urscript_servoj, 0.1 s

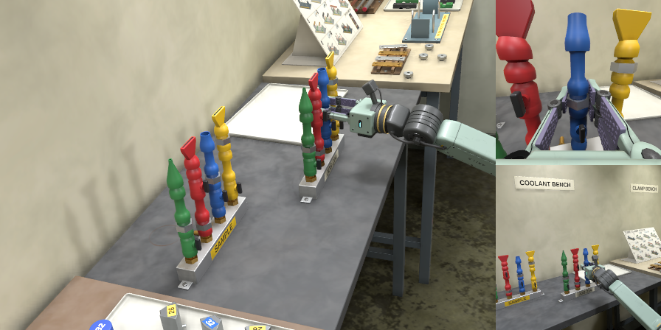R joints -88 52 81 120 87 29 32, 787 37 130, 79 -61 0, -61 -79 -1, 29. Torso joints 617. Base. Camera 960 1264 717, 1 -86 -50, -99 6 -12
servoj([-1.5337, 0.9020, 1.4113, 2.0949, 1.5220, 0.5107, 0.5499])
rq_move(194)
set_torso([0.617])
set_base([0.000, 0.000, 0.0000])

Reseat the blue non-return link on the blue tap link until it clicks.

servoj([-1.5411, 0.8873, 1.4252, 2.0936, 1.5220, 0.5098, 0.5692])
rq_move(254)
set_base([0.000, 0.000, -0.0001])
